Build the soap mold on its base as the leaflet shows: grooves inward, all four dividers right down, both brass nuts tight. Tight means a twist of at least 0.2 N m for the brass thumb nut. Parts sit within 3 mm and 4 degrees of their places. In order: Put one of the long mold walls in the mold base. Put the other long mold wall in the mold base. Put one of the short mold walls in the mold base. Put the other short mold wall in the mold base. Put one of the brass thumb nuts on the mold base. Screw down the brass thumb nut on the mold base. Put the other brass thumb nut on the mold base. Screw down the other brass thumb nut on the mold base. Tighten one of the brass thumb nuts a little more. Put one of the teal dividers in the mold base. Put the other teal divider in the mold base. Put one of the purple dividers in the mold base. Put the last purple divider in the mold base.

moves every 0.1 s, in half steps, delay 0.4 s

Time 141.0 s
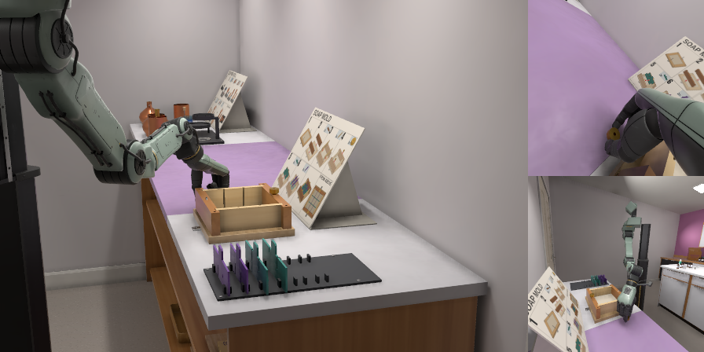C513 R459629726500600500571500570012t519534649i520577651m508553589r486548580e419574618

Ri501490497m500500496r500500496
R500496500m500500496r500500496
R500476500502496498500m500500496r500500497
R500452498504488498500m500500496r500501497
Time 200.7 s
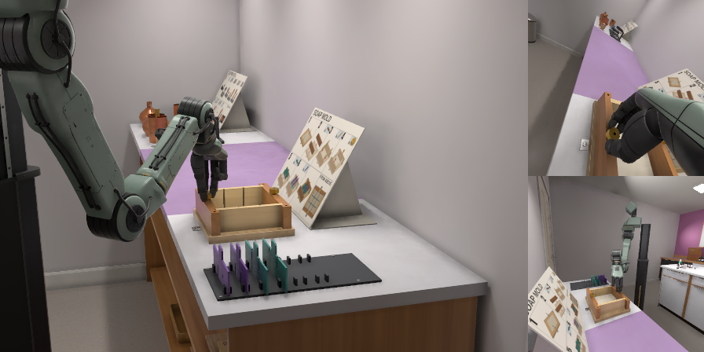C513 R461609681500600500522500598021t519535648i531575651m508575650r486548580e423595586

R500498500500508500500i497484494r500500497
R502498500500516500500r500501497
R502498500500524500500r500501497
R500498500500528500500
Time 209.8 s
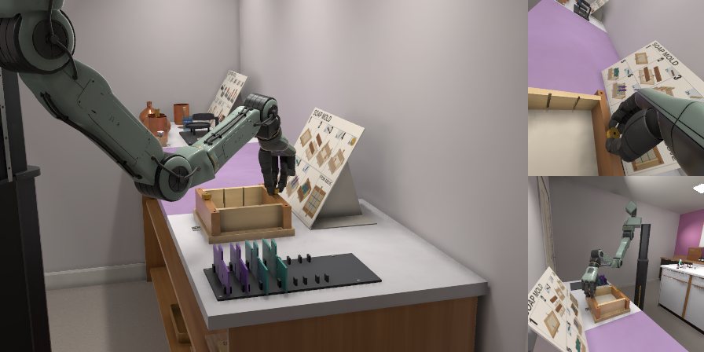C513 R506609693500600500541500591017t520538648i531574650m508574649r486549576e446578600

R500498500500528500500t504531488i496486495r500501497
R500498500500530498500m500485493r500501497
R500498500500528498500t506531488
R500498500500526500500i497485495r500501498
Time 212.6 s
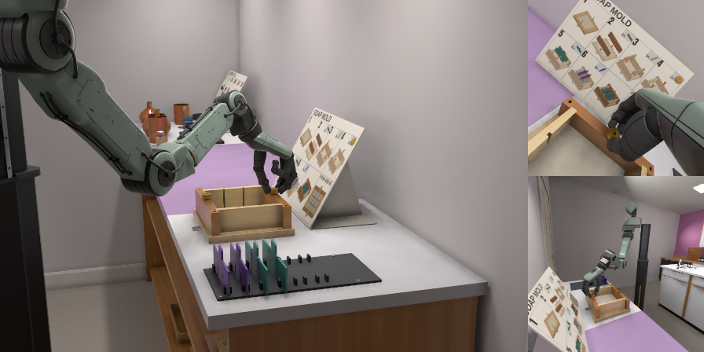C513 R506609693500600500595500532016t518539648i531573649m508574649r486551568e437577608

hold
R500498498
hold
hold
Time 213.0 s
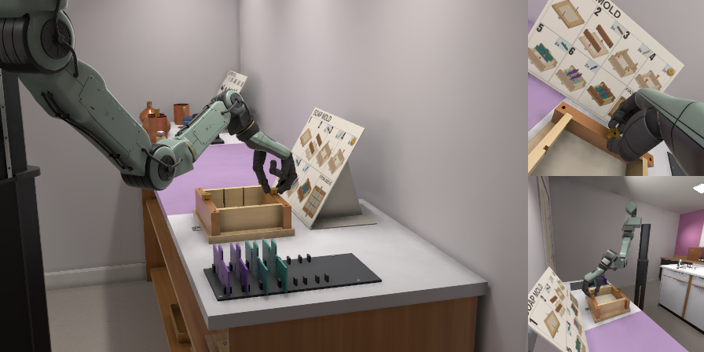C513 R506609693500600500599500517016t518539648i531573649m508574650r486551568e437575611

Rt506517495i498492498m500491497
R500496498t499500500i500499500m500499500
Rt500499500i500501500m500501500
hold
Rt501500499i500501499m500501499
hold
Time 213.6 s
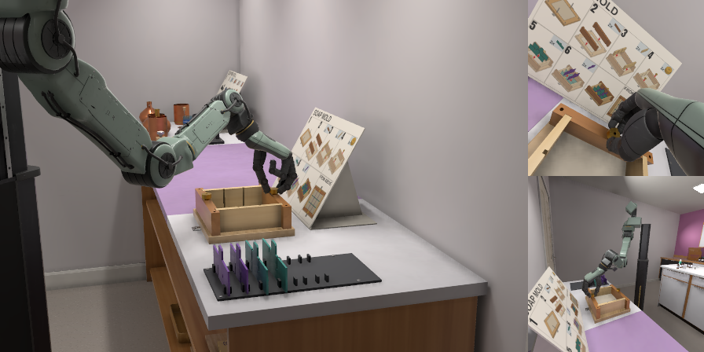C513 R506609693500600500599500514017t518538648i531573649m508574650r486551568e437574611

R500500500500490500500t500496500i500505500m500505500r500500501
R500502500500478500500t501491500i499510500m500508500r500498505
R500502498500466500500t501493500i500508500m500506500r500499506
R500500498502454500500t501496500i500503500r500499506
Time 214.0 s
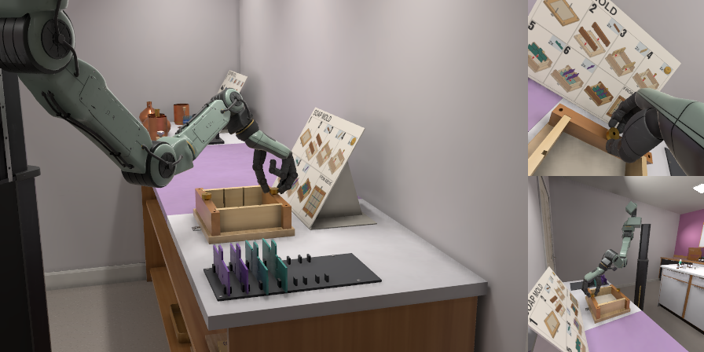C513 R506609693500600500599500513021t518536648i531576649m508576650r486551568e437574612

R500500498502446500500r500499506
R500502498500442500500t500500501i500499501r500499505
R502502500500442500500r500499504
R502500500500444502500
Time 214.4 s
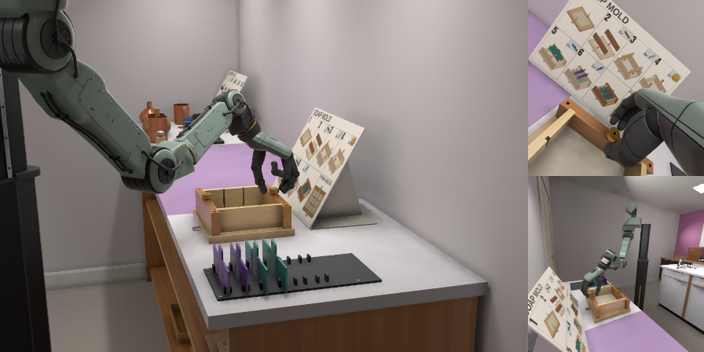C513 R506609693500600500594500533037t519528648i531584649m508583650r486550573e437576609

R502498500502448502500
R500498498502452502500
R500500498500464502500
R500500500500476500500
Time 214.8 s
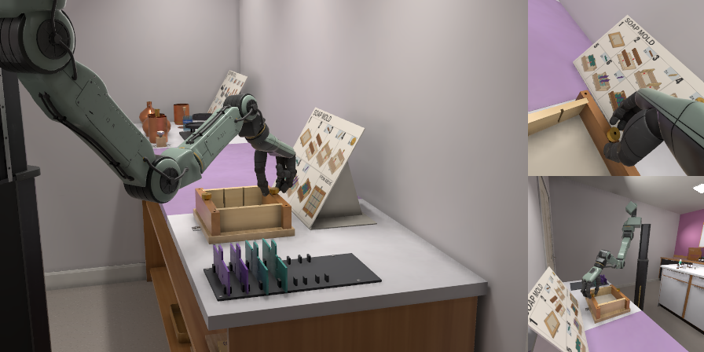C513 R506610693501600499571500570037t519528649i531584650m508584650r486549579e440580603

R500500500500486500500
R500500500500492502500
hold
hold
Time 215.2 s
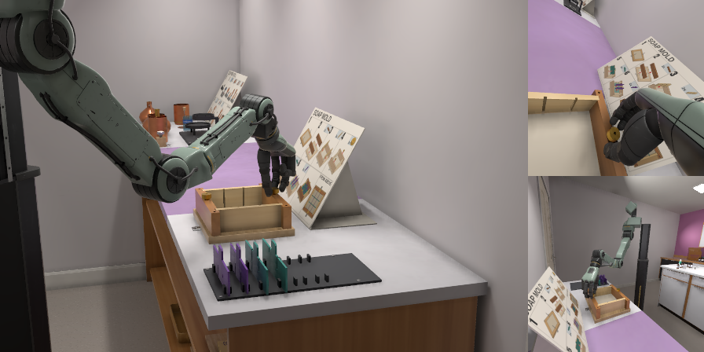C513 R506609693501600500546500589036t519528649i531583650m508584650r486548579e445579600

hold
hold
R500498498t500503500i500497500m500499500
Rt500506500i500494500m500496500
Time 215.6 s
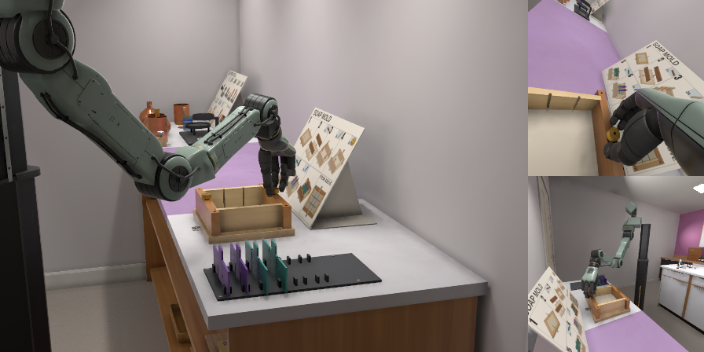C513 R506610693500600500541500591036t519528649i531583650m508584650r486548579e446578600

Rt500506500i500494500
Rt500506500i500494500m500496501
Rt500505500i500494500m500496501
Rt500505500i500494500m500495500
Rt500500499i500499499m500494499
Rt500500499m500494499
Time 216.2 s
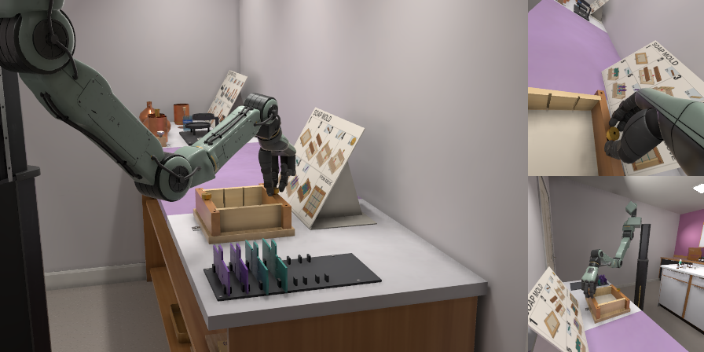C513 R506609693500600500541500591027t519533649i531578650m508580650r486548579e446578600

Rt501514496i498491497m500494497r500500499
Rt503526492i498485496m500490495r500500496
Rt503531489i497483495m500488494
Rt503526491i498486495m500489495r500500496
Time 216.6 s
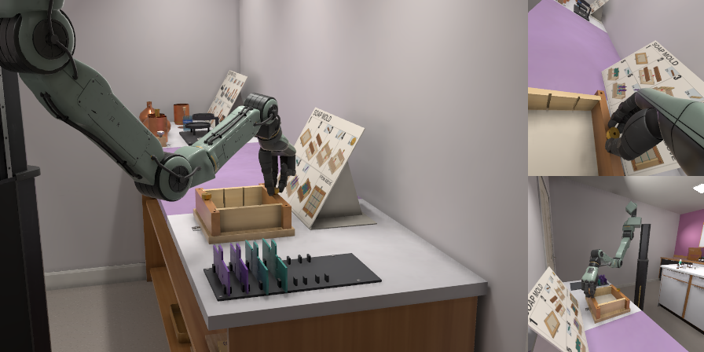C513 R506609693500600500541500591020t519536649i531575651m508576650r486548579e446578600

Rr500500497
R500500500500508500500r500500497
R500498500500518500500r500501497
R498498500500524500500
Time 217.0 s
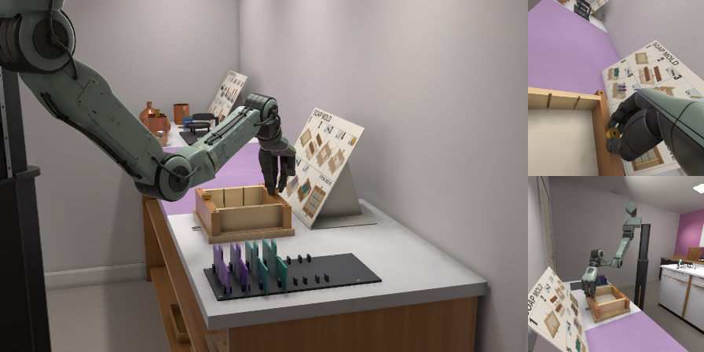C513 R506609693500600500541500591017t519538648i531573650m508574650r486548577e446578600

R498500500500526498500t505525491i497486496m499489495r500501497
R500498500500528498500
R500498500500530500500m499488495r500501497
R500500500500528500500t509528490i496485495m499486494
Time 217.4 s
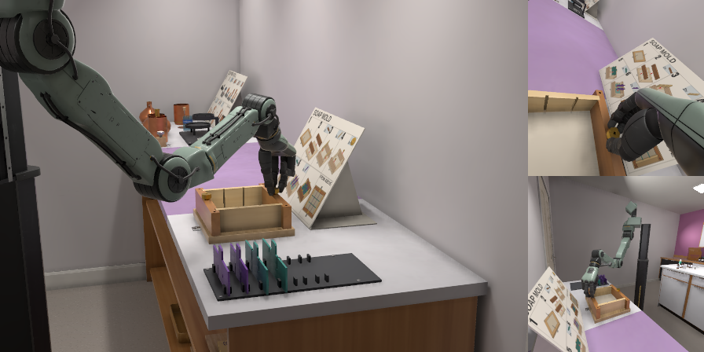C513 R506609693500600500547500588017t518538648i532573650m509575650r486549572e445579600

R500500500500526500500t510532488i496484494m499485493r500502498
R502498500500526500500t512535486i495483493m499483492
R502500498500524500500
R502500498498520498500
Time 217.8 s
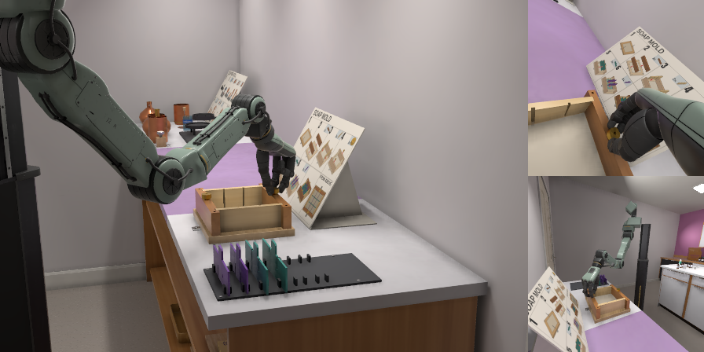C513 R506609693500600500564500576016t515538648i532572650m508575650r486550569e442580601

R504498498498518498500
R504498496
R504498496500504500500
Rt512535486
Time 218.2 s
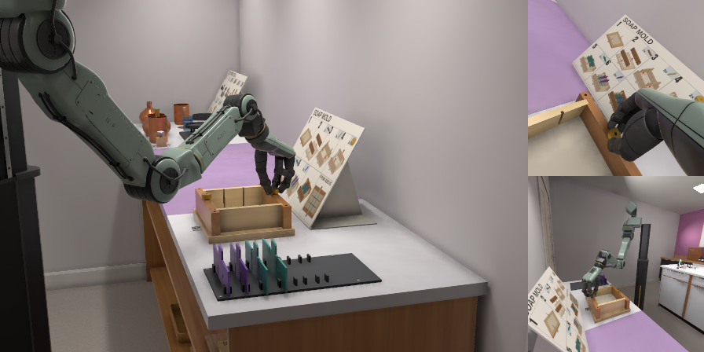C513 R505609693500600501578500563015t516539648i531570650m508576650r486552567e440580603

hold
R504498496500504500500
R506498494500512500500
R507498491500520500500
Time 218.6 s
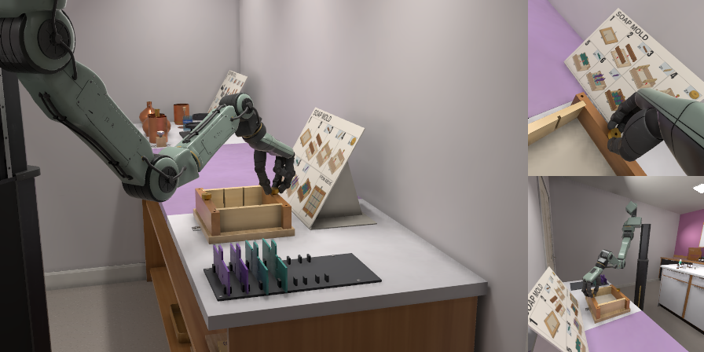C513 R505609694500600500582500557015t516539648i531570650m508576650r486552567e439579604

R507498491498524500500t513535486m499481492
R506498494498526500500
R506500494500524498500
R505498492500520498500
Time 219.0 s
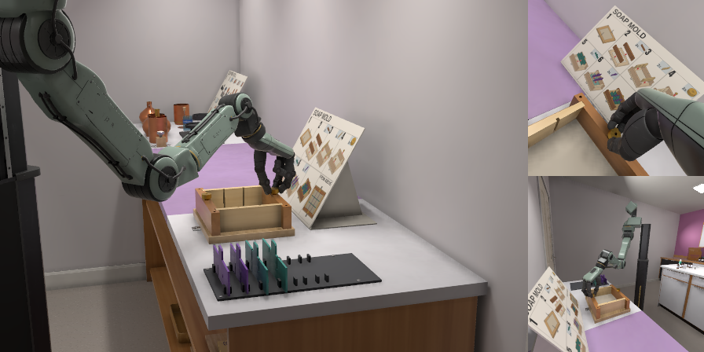C513 R505609694500600501585500553015t517539648i531571650m508576650r486552567e438579604

hold
R504500494498506500500
Rt514536485
hold
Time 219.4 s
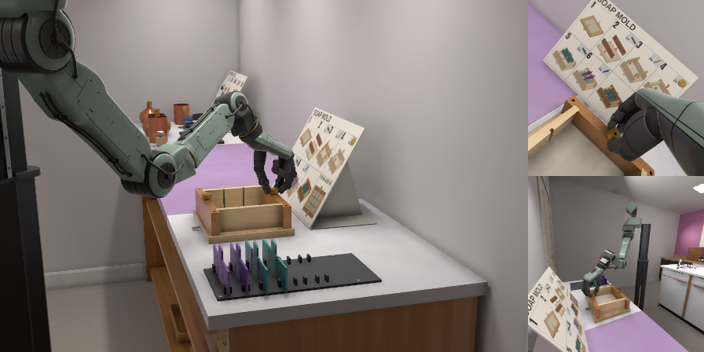C513 R506609693501600501592499538016t517538648i531571650m508575650r486552567e437578606

hold
R504500494500510500500
R506500494500520500500
R504500494498524500500
R504500494498526500500
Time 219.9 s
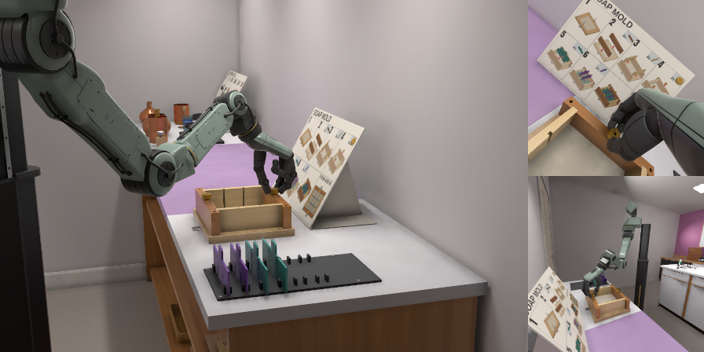C513 R506609693501600500594499535016t517538648i531571650m508575650r486552567e437577607

R504500494500522500500t515536485i496482493m499483492
R504500494498516500500
R503500492498510500500t507535485
R503500490t498529487m499482491
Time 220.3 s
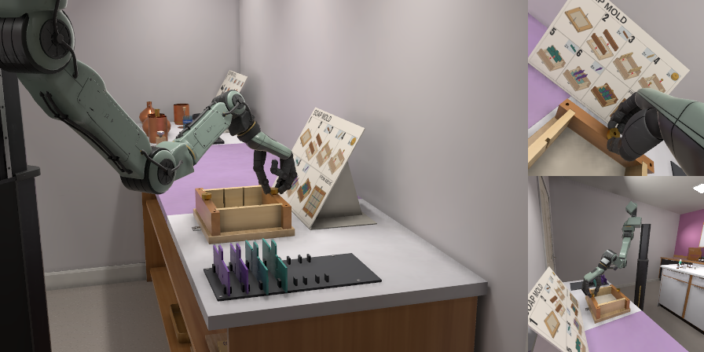C513 R506609693501600501596499527016t517538648i531572650m508575650r486552567e437576609

Rt488513494m500486493
Rt489511495i498485494m500487494
R493498489t492510496
R498494494t491502500i499490497m499492497r500499503
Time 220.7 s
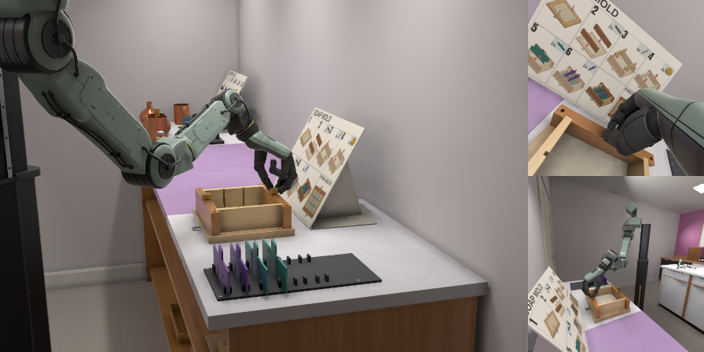C513 R507609694501600501599499514000t536558642i530568649m507573649r486552567e437574611

R500490502t488486505i500501499m500501499r500497508
R498484504t487475507i500508500m500508501r500498507
R496476502t489475508i500508501m501510502r500498508
R496478496t488478505i500507501r500499506
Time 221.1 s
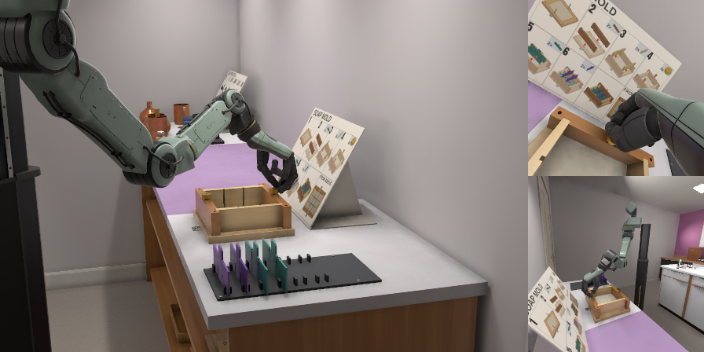C513 R507609694501600501599499513000t536561641i530568649m508570648r486552567e437574611

R500478496t489489502m500502501
R500486500t494498500
Rt498502500
hold
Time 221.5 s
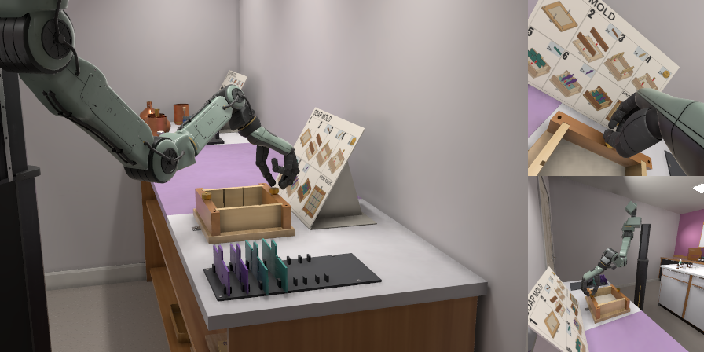C513 R507606695501600500599499513015t528542647i530575650m508576649r486549576e438572613

R500500500
R500498494t501503500i500498500m500498500
R500498470506500498500t501505500i500495500m500495500
R498500448511500493500t501509498i500496499m500496498r500500499
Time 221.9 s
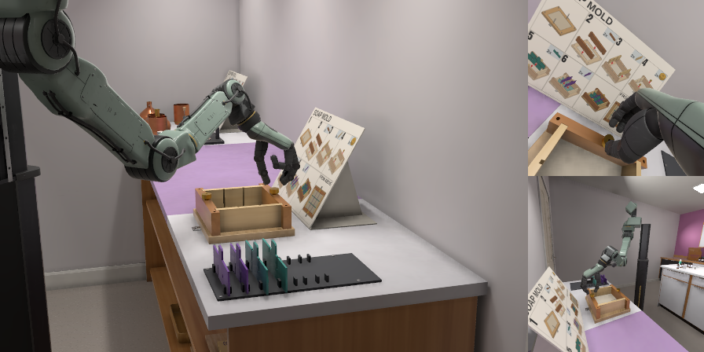C513 R507603694501600500599499513026t519533649i530578650m508578650r487548580e438571614

R497500436517498491500t500502500i500499500m500499500r501500500
R497498432523498488500t500503499i500499499m500498499r501500500
R495498432527498488500t501512496i499493498m500493498r500500498
R496498430529498488500t500499500i500499500m500499500r499500500
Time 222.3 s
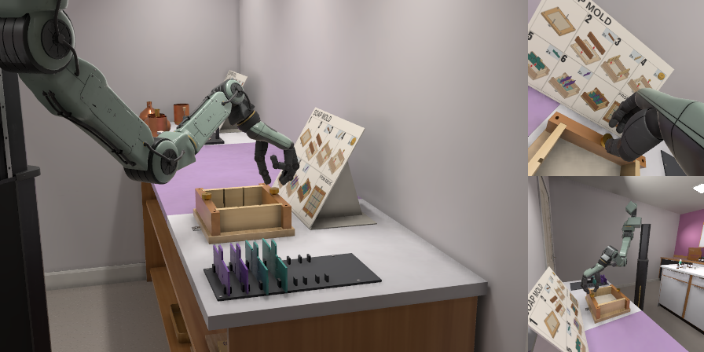C513 R507603692501600502599498513020t519537649i530576650m508576650r487548580e437574611

R497498414531496492500t500502500i500501500m500499500
R498496398532494495500t500507498i500498499m500497499r500501498
R499494384530494502500t500496501i501501501m500502501r500500501
R498492372525494508500
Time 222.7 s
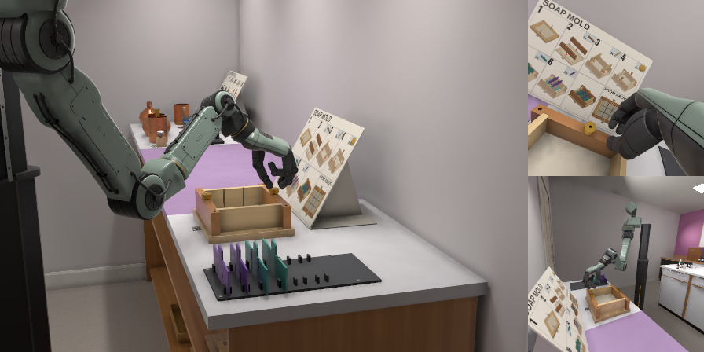C513 R507603679510598519598488514009t520544647i530572649m508571649r487548579e431589594

R500492368515492513500
R500492368503492514500
R500494370497492516500
R500496374495490514500
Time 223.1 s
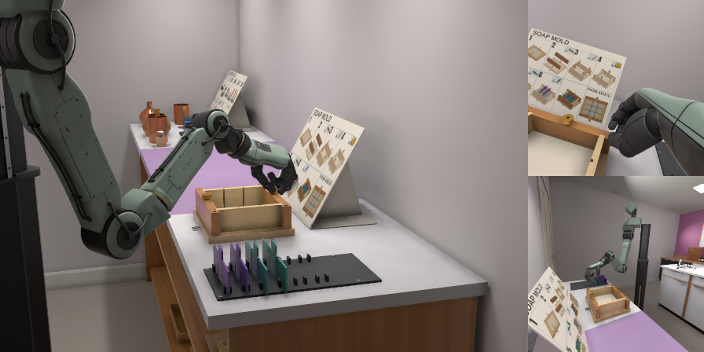C513 R506601658512590541597481513002t520549646i530570649m508569648r487549578e422601571

R500498378495492512500
R501502384499492514500
R499508392501492512500
R501516408503496508500
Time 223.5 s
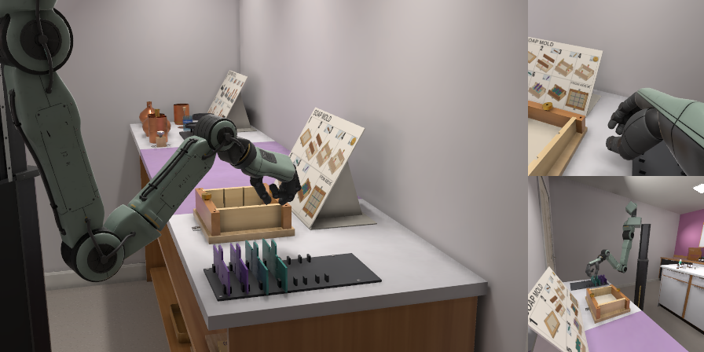C513 R505599629501588547598490518014t520540648i531573650m508573650r486548580e417604556

R500522428504498506500
R498524454
R500520476
R501512492
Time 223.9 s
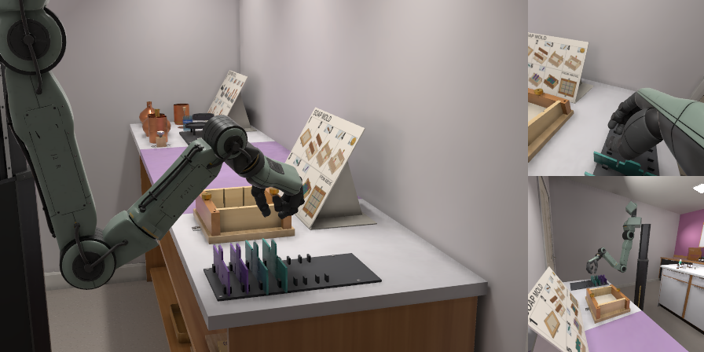C513 R505600604490588547597498524014t520540648i531573650m508573650r486548580e416605550

hold
R500502500
hold
hold
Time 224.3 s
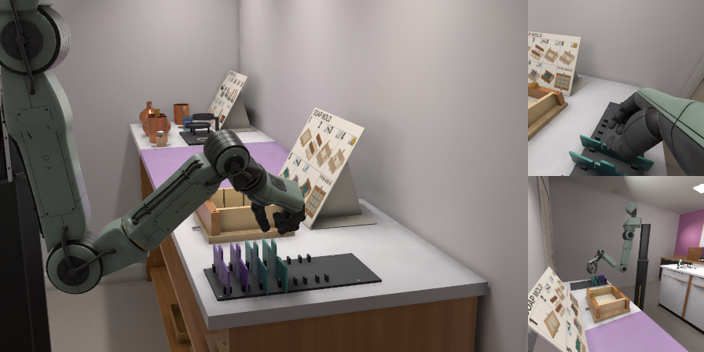C513 R505604593488586549597500525014t520540648i531573650m508573650r486548580e413606547

hold
R500510500
R500522500
R500532500
R500536500
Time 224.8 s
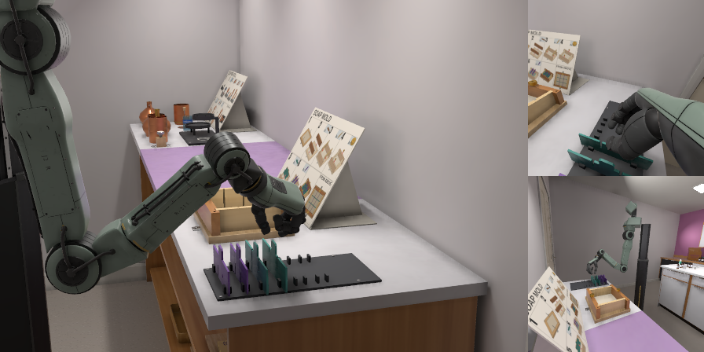C513 R505605593488587548597500525014t520540648i531573650m508573650r486548580e412606547

R500530500
R500522500t500501500i500498500m500498500
R500514498t500504500i500495500m500495500
R500508498i500495500
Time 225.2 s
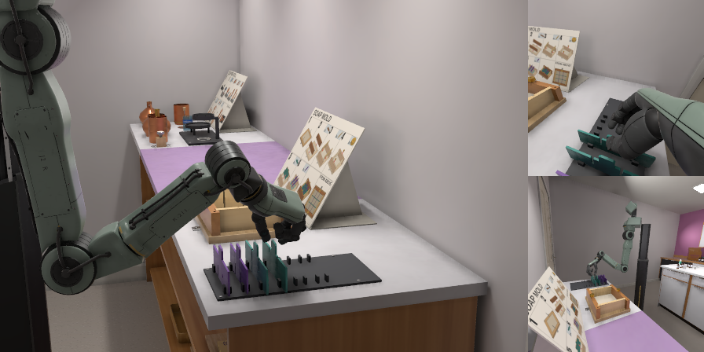C513 R505609593487587548597500525014t520540648i531573650m508573650r486548580e410606547

R500502500t500504500i500494500m500495500
Rt500503500i500494500m500495500
Rt499503500i499494500m500495500
Rt500502499i499498499m500499499
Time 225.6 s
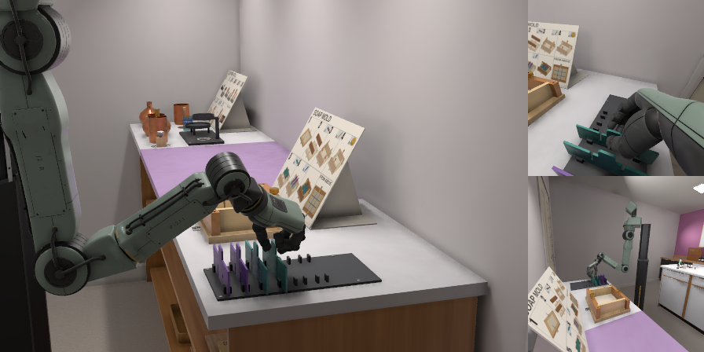C513 R505615592488587548597500525008t520542648i531570650m508570650r486548580e407606546

Rt501510497i498496498m500497498r500500497
Rt502518493i498493496m499494496r500500496
R500498500t502519493i498491496m499492496
R500480500t502518493i498490496m499491496r500500496
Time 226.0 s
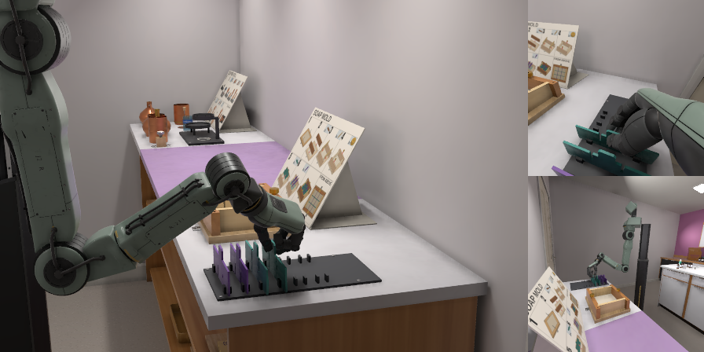C513 R505615593488587548597500525001t520544649i531564651m508565650r486548580e407606546

R498458504
R496446524r500500497
R492442551r500501497
R489446583
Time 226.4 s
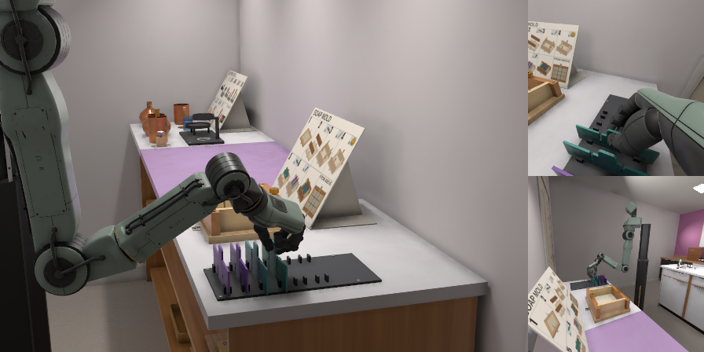C513 R505614593488587548597500525000t520547648i530564650m508565649r486548576e407606546

R486454607r500501497
R483462620
R482468622r500501497
R482474622
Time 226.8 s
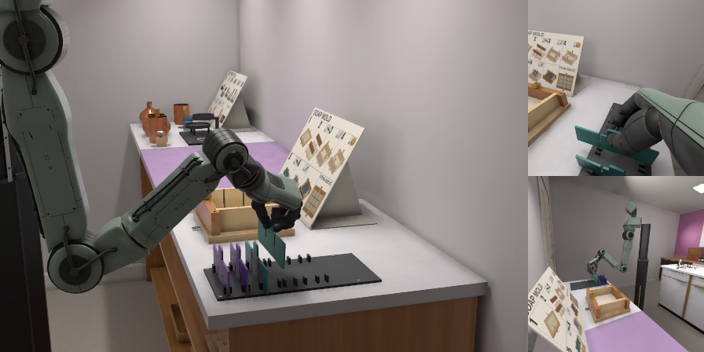C513 R503602600488587548597500525000t520547648i530564650m508565649r486549572e413606548

R482476622
R484480622r500501499
R484484624
R482488624
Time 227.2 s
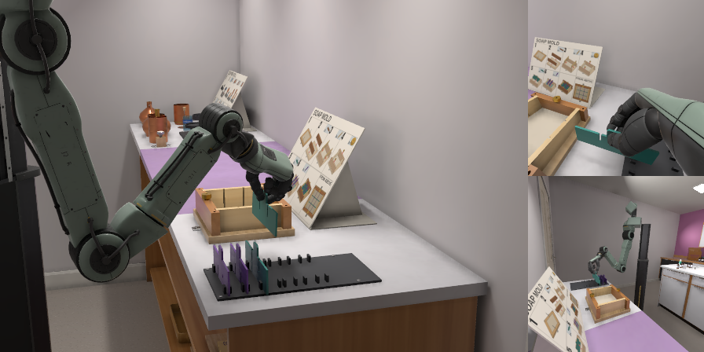C513 R500595623488587548597500525000t520547648i530564650m508565649r486550569e421604556

R484490622
R483496620
R485504612
R487512593
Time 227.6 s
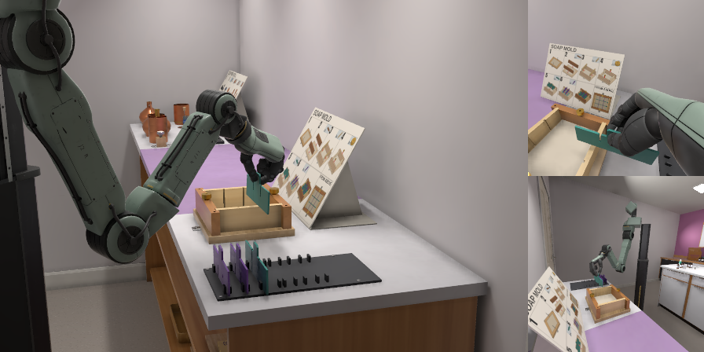C513 R496591654487587548597500525000t520547648i530564650m508565649r486551567e427600569

R492518571
R495520541
R499516518
R500510506
